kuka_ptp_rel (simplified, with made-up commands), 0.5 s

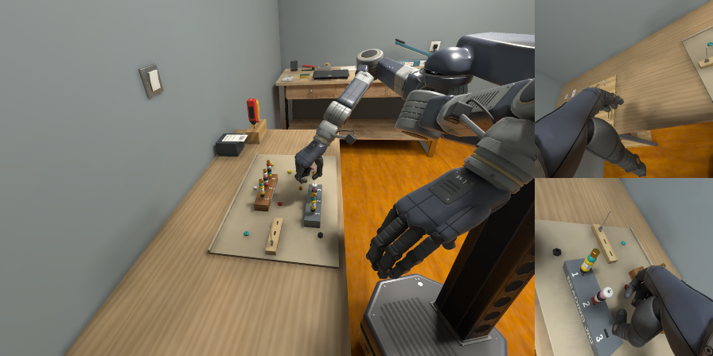R joints 73 96 -107 116 65 -40 39, 454 -249 898, 0 0 -100, 96 28 0, 9, tips 18 30 107, 18 64 108, 6 44 74, -10 40 66, -21 39 59. L joints -49 96 60 116 -74 -99 -63, 442 230 1088, 0 0 -100, -100 0 0, 96, tips 15 12 123, 21 -106 124, 4 -106 125, -13 -107 122, -28 -104 102. Torso joints 539. Base. Camera 669 457 1402, -9 -83 -55, -98 15 -8

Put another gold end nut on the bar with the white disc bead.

R: PTP_REL {A1 5.42, A2 -5.98, A3 -7.06, A4 -9.14, A5 -3.37, A6 7.06, A7 -4.98}
R: GRIP(9.6)
R: SET_thumb({thumb_x -0.1, thumb_y -0.3, thumb_z -1.1})
R: SET_little({little_x -0.3, little_y 0.0, little_z 1.1})
L: PTP_REL {A1 0.21, A2 0.29, A3 -0.22, A4 -0.23, A5 -0.24, A6 -0.20, A7 -0.03}
SET_torso({t1 -2.1})
